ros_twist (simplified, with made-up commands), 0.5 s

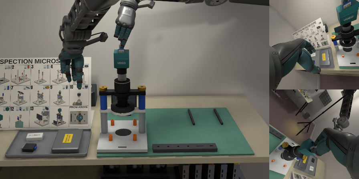R 452 167 365, 20 19 -96, -61 79 3, 0, tips 14 39 123, 16 56 126, 6 45 63, -11 43 56. L 457 393 290, -1 0 -100, -90 43 1, 65, tips 15 -6 124, 24 -87 126, 6 -87 125, -10 -40 66. Base. Camera -452 1187 701, 60 -72 -35, -77 -64 -1

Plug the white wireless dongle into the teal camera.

right_twist: {linear: {x: -0.001, y: 0.004, z: 0.027}, angular: {x: 0.01, y: -0.02, z: 0.00}}
right_gripper: {position: 0.004}
right_thumb: {thumb_x: -0.008, thumb_y: -0.055, thumb_z: 0.017}
right_index: {index_x: -0.012, index_y: 0.065, index_z: 0.021}
right_middle: {middle_x: 0.000, middle_y: 0.000, middle_z: 0.002}
right_ring: {ring_x: 0.000, ring_y: -0.001, ring_z: 0.002}
left_twist: {linear: {x: 0.000, y: 0.000, z: 0.000}, angular: {x: 0.00, y: 0.00, z: 0.00}}
left_gripper: {position: 0.030}
left_thumb: {thumb_x: 0.000, thumb_y: -0.037, thumb_z: 0.000}
left_index: {index_x: 0.000, index_y: 0.036, index_z: 0.000}
left_middle: {middle_x: 0.000, middle_y: 0.036, middle_z: -0.001}
left_ring: {ring_x: 0.000, ring_y: 0.000, ring_z: 0.000}
cmd_vel: {linear: {x: 0.000, y: 0.000}, angular: {z: 0.000}}
